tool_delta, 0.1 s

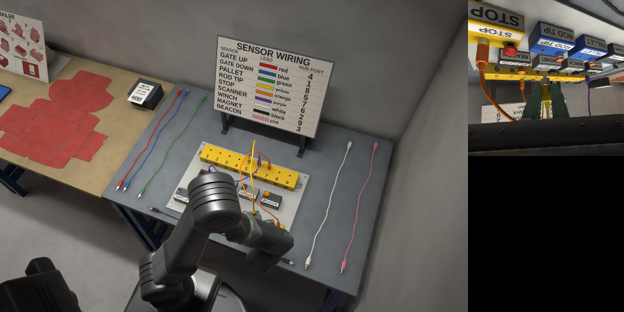R -6 1177 522, -10 56 82, -99 0 -12, 13. Base. Camera 2116, -5 84 54, 100 6 0

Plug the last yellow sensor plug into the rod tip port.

R520501526501500500487 B500500500
